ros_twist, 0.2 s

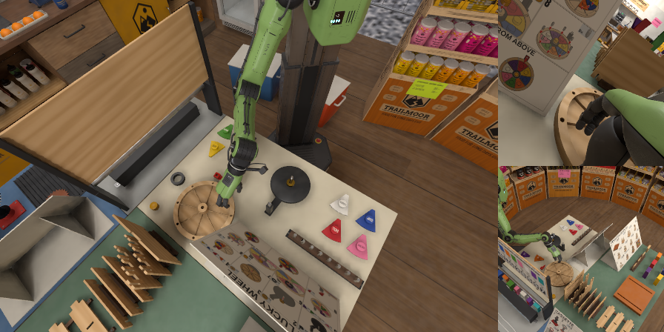R 553 -415 59, 0 -1 -100, 69 -72 1, 55, tips 15 11 125, 24 82 126, 6 82 125, -10 40 66. Base. Camera 840 -323 849, -46 -2 -89, 7 100 -6

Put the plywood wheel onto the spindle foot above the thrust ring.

twist: {linear: {x: 0.046, y: -0.225, z: 0.002}, angular: {x: 0.04, y: 0.00, z: -0.60}}
gripper: {position: 0.055}
thumb: {thumb_x: 0.000, thumb_y: 0.000, thumb_z: 0.000}
index: {index_x: 0.000, index_y: 0.000, index_z: 0.000}
middle: {middle_x: 0.000, middle_y: 0.000, middle_z: 0.000}
ring: {ring_x: 0.000, ring_y: 0.000, ring_z: 0.000}
cmd_vel: {linear: {x: 0.000, y: 0.000}, angular: {z: 0.00}}
